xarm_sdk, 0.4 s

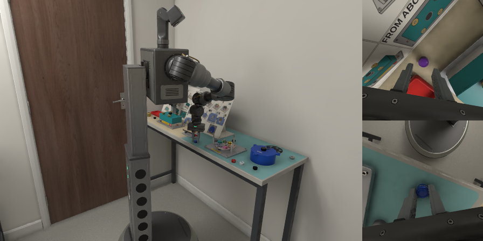R 298 85 17, 0 -1 -100, -79 61 0, 24. L 326 654 61, 0 0 -100, -68 -73 0, 39. Base. Camera -311 -1300 639, 32 90 -30, 94 -34 1
right.set_servo_cartesian([297.8, 85.0, 16.8, -179.9, -0.4, -127.5])
right.set_gripper_position(186)
left.set_servo_cartesian([325.7, 654.1, 60.9, -179.9, -0.2, -42.9])
left.set_gripper_position(298)
base.move(0.0, 0.0, 0.0)

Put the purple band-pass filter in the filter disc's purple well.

right.set_servo_cartesian([297.0, 75.4, 30.3, -179.9, -0.4, -127.0])
right.set_gripper_position(107)
